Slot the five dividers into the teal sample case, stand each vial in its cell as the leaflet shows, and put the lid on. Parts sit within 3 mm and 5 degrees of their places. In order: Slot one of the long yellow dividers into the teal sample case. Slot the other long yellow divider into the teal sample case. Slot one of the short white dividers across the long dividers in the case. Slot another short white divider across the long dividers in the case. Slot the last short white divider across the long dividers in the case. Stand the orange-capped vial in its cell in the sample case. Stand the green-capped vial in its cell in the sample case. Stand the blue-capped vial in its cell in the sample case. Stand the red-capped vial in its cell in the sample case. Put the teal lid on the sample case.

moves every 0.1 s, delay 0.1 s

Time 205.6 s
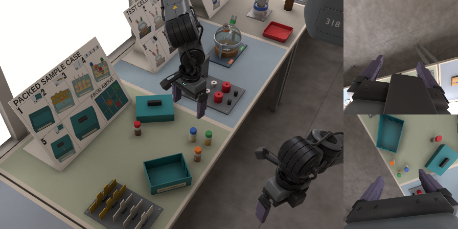C548 R517722464500600498431501572094e501623530 L569717369499600500411499454094e647691404

hold
B497498504
B489494513
B479488525
B469481537
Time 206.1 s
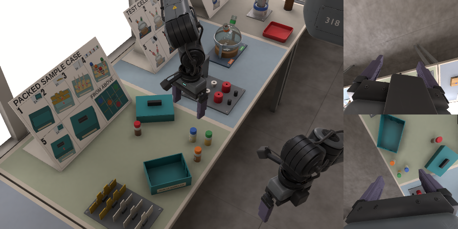C548 R517722464500600498428501569094e498623530 L573717371499600500413499451094e650691410

B461475548
B455470556
B450467562
B447465566
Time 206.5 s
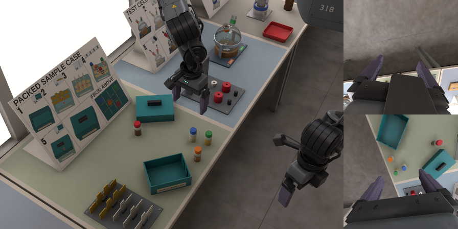C548 R518722468500600498418501557094e489624530 L588717386499600500422499437094e657691437

B447465567
B449466565
B452468561
B457472554
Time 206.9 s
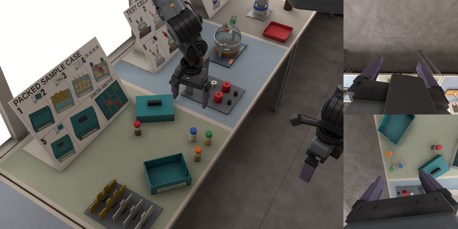C548 R518722473501600499408501539094e477624527 L603717406499600500436499423094e661691469

B464477545
B472482535
B482488523
B492495510
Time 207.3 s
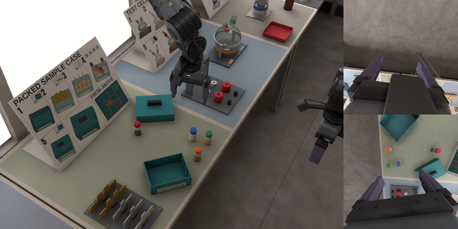C548 R518722476501600499404501529094e471623524 L609717419499600500445499416094e660691488

hold
hold
hold
hold
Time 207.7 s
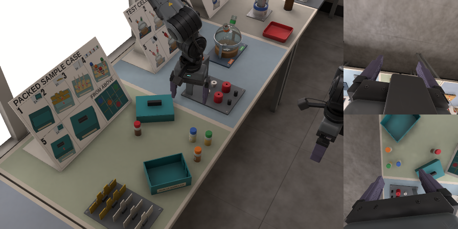C548 R518722475501600499404501528094e471623524 L610717418499600500445499416094e660691488

hold
hold
R499500497499500500500
R498502488497500499500
R495504475494500499500
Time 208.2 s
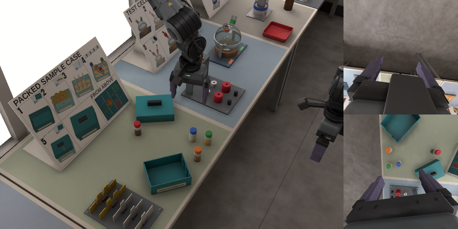C548 R517723473501600497404502528094e471624524 L610717419499600500445499416094e660691488

R491505461491501499500
R485505448488502499500
R478504438486502499500e504524501
R469503432484503500500e505527502
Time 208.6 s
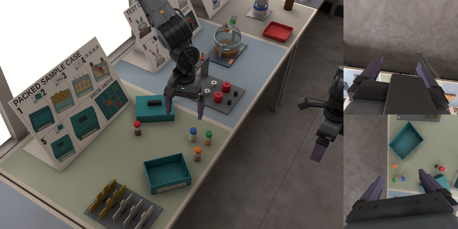C548 R511725451503598480405509529094e472632524 L610717419499600500445499416094e660691488

R460502430482504502500e507528500
R452501433482505504500e508528499
R444501439484507506500e510530498
R437503449486508507500e512530497
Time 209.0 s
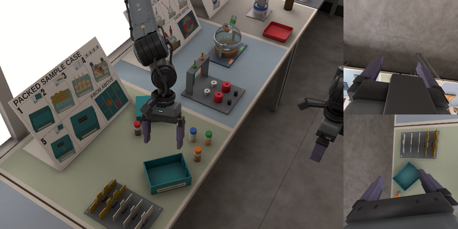C548 R490726422496590456407512534094e476645523 L610717419499600500445499416094e660691488

R435507461488509508500e513529497
R436511474491509509500e513527497
R440515486494509508500e513525497
R447517495496509507500e513522497
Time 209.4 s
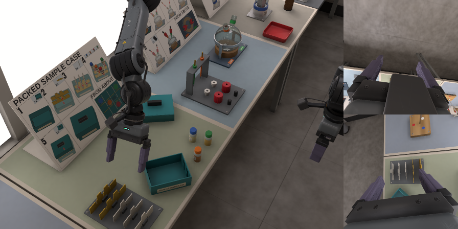C548 R463730410480582447411507544094e482657521 L610717419499600500445499416094e660692488

R457517501498508507500e512519497
R467516505500506505500e510515498
R478513506501505503500e507510498
R487507504e504505499
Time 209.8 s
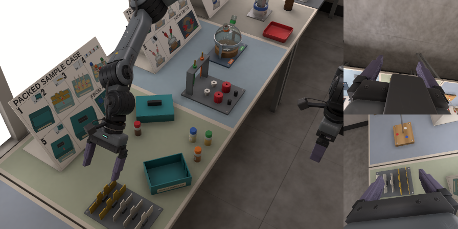C548 R448737411469580449415501553094e486664520 L610717419499600500445499416094e660691488

R495502501500501502500
hold
hold
R500500500
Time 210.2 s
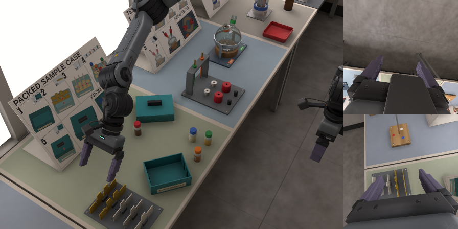C548 R447738412467580449415500553094e486664520 L610717419499600500445499416094e660691488

R500501500500500500460
R500505501500500500460
R501509502500500500460
R503518504
R503526506500500499500
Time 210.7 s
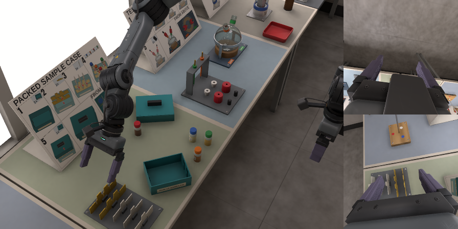C548 R447742413467580449415500553083e487666520 L610717419499600500445499416094e660691488

R504529506500500499460
R503527505500500500460
R503524505
R502519504
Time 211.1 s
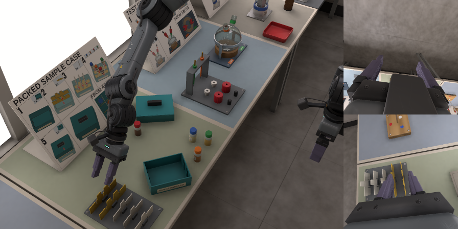C548 R449754415468580449415500553029e490670519 L610717419499600500445499416094e660691488

R501512503
R500505501
R500502501
hold
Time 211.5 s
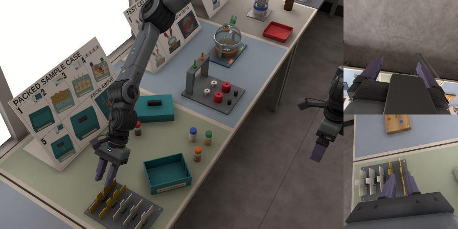C548 R449757416468580449415500553029e492671518 L610717419499600500445499416094e660691488

hold
hold
R499505498
R498512496
R498516495
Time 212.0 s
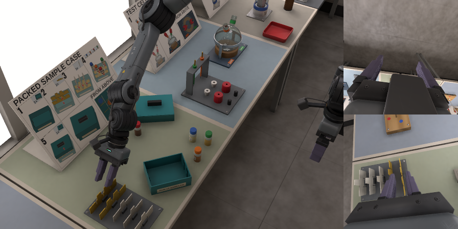C548 R449759416468580449415500553029e493672516 L610717419499600500445499416094e660691488

R498517495500501500471
R498514496
R498510498
hold
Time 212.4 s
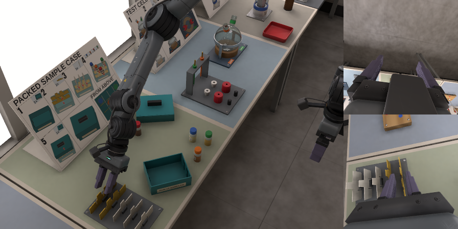C548 R448766413468580449416500554018e496674510 L610717419499600500445499416094e660691488

R500501500
hold
hold
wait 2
R500492500
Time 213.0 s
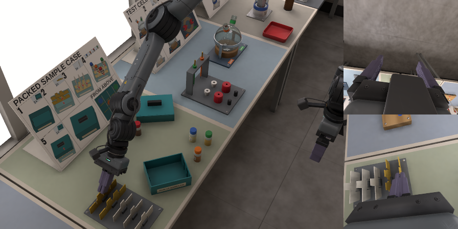C548 R447766413468580449416500554001e496674510 L610717419499600500445499416094e660691488

R500481500
R499468500500503500500e490493517
R502460501500508500500e490493520
R516463506500512499500e493497523
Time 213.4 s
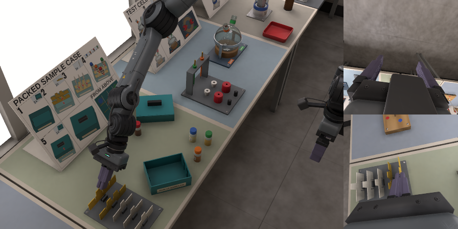C548 R448756414466580451418500557001e492671517 L610717419499600500445499416094e660691488

R531472511500515499500
R542485514500517500500
R548496515500517500500
R551501516500517500500
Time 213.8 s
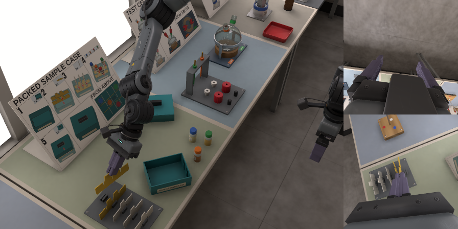C548 R462746418456580460433500574001e494674526 L610717419499600500445499416094e660691488

R550501517500517500500
R550500517500517500500
R549502516501516500500
R545505514501515500500
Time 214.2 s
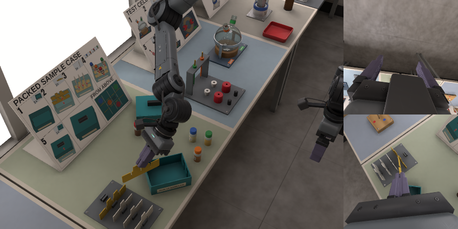C548 R484746426447580472454501589001e499679527 L610717419499600500445499416094e660691488

R538508512500513500500
R527512509500510500500
R516514506500506500500
R508510503500503500500
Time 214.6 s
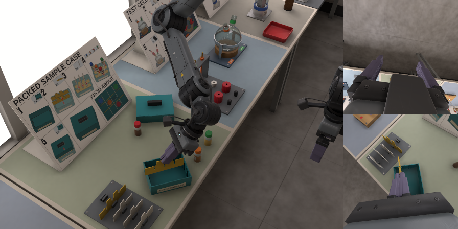C548 R499750431443580482470500596001e502681522 L610717419499600500445499416094e660691488

R503505501
R501503500
hold
hold
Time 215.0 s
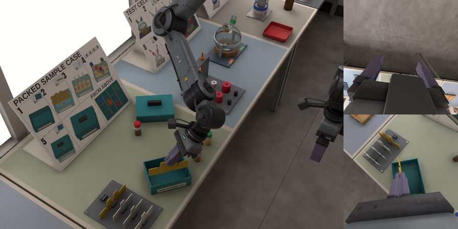C548 R500752431443580483472500596001e502681522 L610717419499600500445499416094e660691488

hold
R500503500
R500507500
R500512500
R500515500
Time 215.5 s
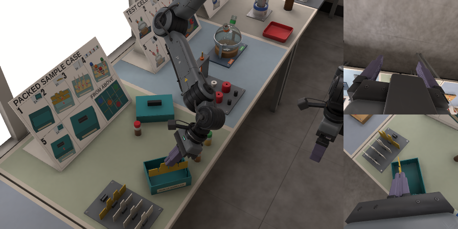C548 R500754431443580483472500596001e502681521 L610717419499600500445499416094e660691488

R500516500
R500517500
R500517500
R500515500
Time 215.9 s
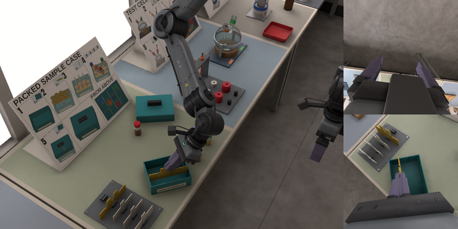C548 R500762431443580483472500596001e503682518 L610717419499600500445499416094e660691488

R500512501
R500509500
R500505500
hold
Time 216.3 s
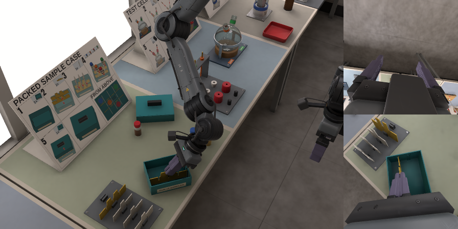C548 R500766431443580483472500596001e504682517 L610717419499600500445499416094e660691488

hold
R500500500
hold
hold
hold
R500500500500500500512
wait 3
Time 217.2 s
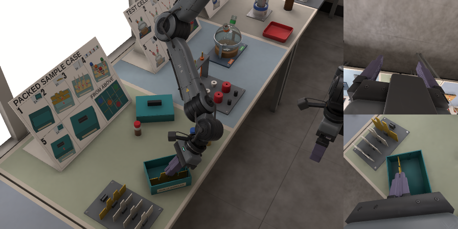C548 R500766431442580483472500596008e504682517 L610717419499600500445499416094e660691488

hold
hold
R500496500
R500487500
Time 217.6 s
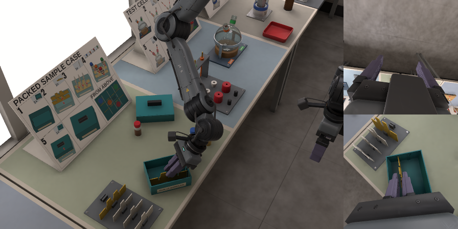C548 R500766431443580483472500596013e504682517 L610717419499600500445499416094e660691488

R497477498500498500515
R490469494500493500500
R480470491500488500500
R470481486500484500500
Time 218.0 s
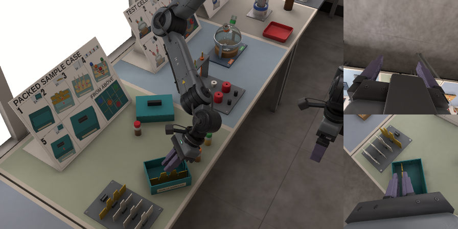C548 R496754429445580477462500593013e499679522 L610717419499600500445499416094e660691488

R463491482500482500500
R461497480500482500500
R461499481500482500500
R461500482500482500500e488486496
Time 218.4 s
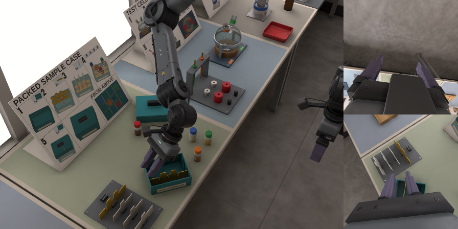C548 R479752421453580463439500579028e493673523 L610717419499600500445499416094e660691488

R462501482500483500500
R464504482500483500500
R467507484500484500500
R473510488500487500500
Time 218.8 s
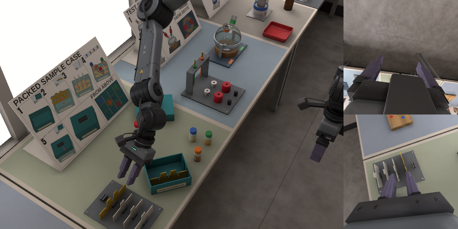C548 R463754413463580453421500561028e489668518 L610717419499600500445499416094e660691488

R482511492500491499500
R491508495500495499500
R496505498
R499502499
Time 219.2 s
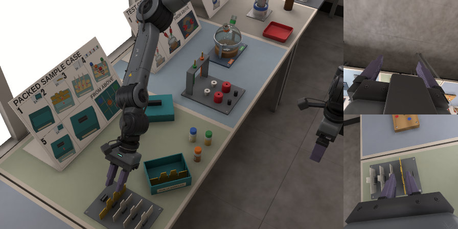C548 R458757410469581450415500553028e490668514 L610717419499600500445499416094e660691488

hold
hold
R498506498
R497512496
R498516495
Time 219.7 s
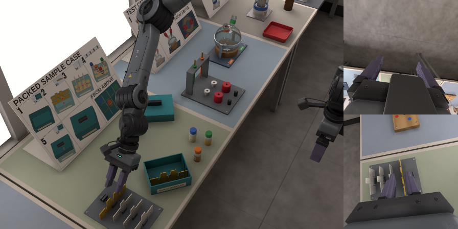C548 R457759410469581450415500553028e492669512 L610717419499600500445499416094e660691488

R498517495500500501472
R498515497
R499510498
R498504499
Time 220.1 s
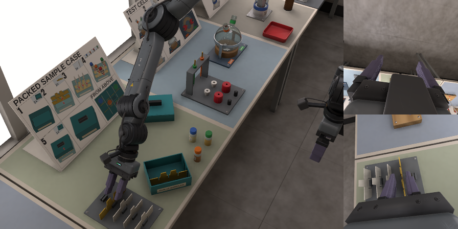C548 R456766408468580450415500553028e495672507 L610717419499600500445499416094e660691488

hold
hold
hold
hold
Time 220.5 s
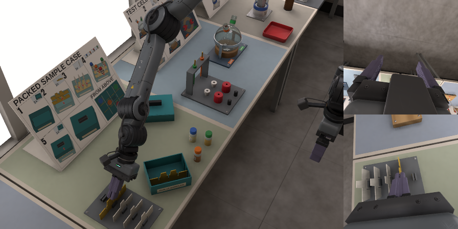C548 R456766408468580450415500553001e495672507 L610717419499600500445499416094e660691488

hold
R500493500
R500483500500501500500
R499471500500504500500
R501464502499507499500e487491517
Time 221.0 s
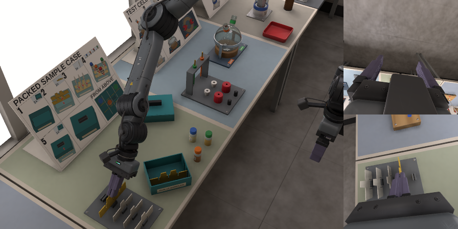C548 R456759408466580451417499556001e492669510 L610717419499600500445499416094e660691488

R509464508500511499500
R520469516500515500500
R530481522500517500500
R537493528500517500500
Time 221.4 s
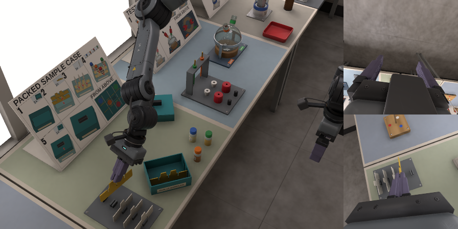C548 R464746414457580458430500572001e489668520 L610717419499600500445499416094e660691488

R540499530500517500500
R541501530500517500500
R540501529500517500500
R540502528501517500500
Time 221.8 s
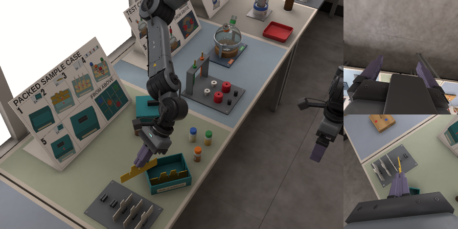C548 R481746427448580470451501587001e493673527 L610717419499600500445499416094e660691488

R537503526501516500500
R532505523500514500500
R523507518500510500500
R515509512500506500500
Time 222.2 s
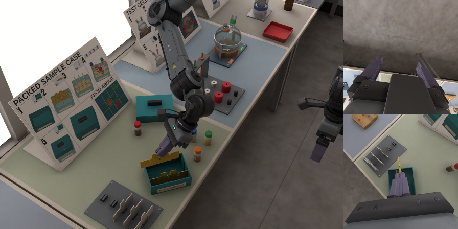C548 R495748437443580481469500595001e498678529 L610717419499600500445499416094e660691488

R508507506
R504504502
hold
hold
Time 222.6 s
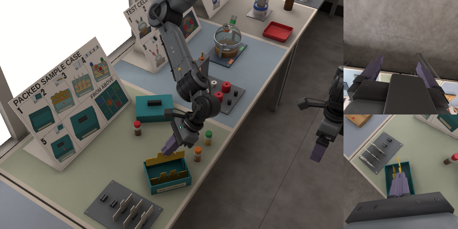C548 R498750439443580483471500596001e498678528 L610717419499600500445499416094e660691488

hold
R500504500
R500507500
R500511500
R500514500
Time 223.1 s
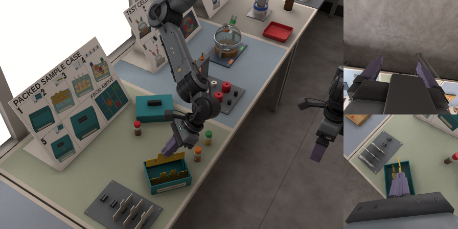C548 R498752439443580483471500596001e497678527 L610717419499600500445499416094e660691488

R499515500
R500515500500501500500
R500515500
R500515500
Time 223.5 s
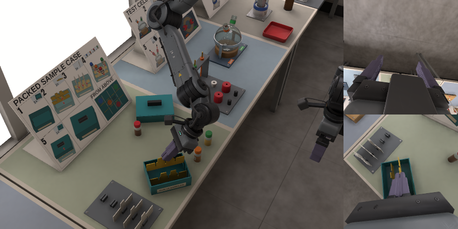C548 R498758439442580483472500596001e498678524 L610717419499600500445499416094e660691488

R500516500
R500515500
R500512500
R500508500
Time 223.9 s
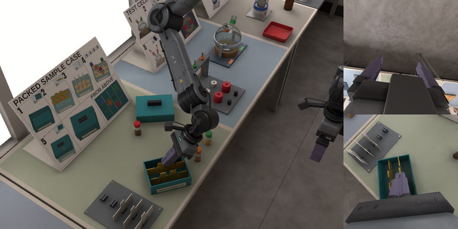C548 R497765439442580483472500596001e498678521 L610717419499600500445499416094e660691488

R501504500
hold
hold
R501501500500500500512
hold
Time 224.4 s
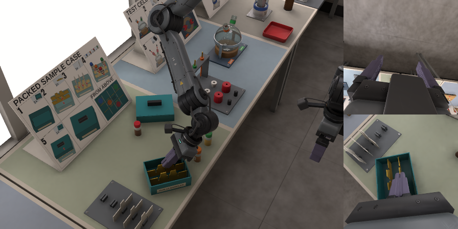C548 R497766439442580483472500596001e498678521 L610717419499600500445499416094e660691488

hold
hold
hold
R499500500
R499494500
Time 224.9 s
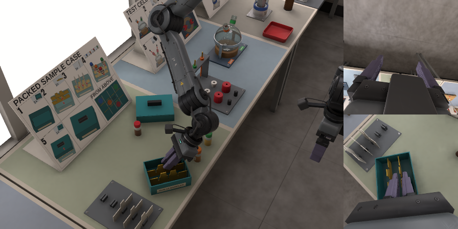C548 R498767439442580483472500596013e498678521 L610717419499600500445499416094e660691488

R500484500
R498475496500497500515
R496468488500492500500
R492471477500487500500e494495504
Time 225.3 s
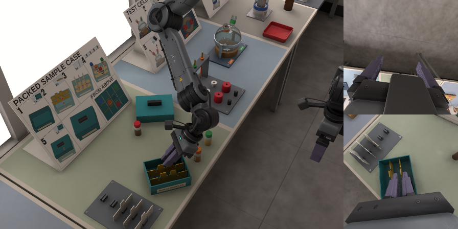C548 R497759438443580481469500595013e496676524 L610717419499600500445499416094e660691488

R488483466500484500500
R487493461500482500500
R486496458500482500500
R485499458500482500500
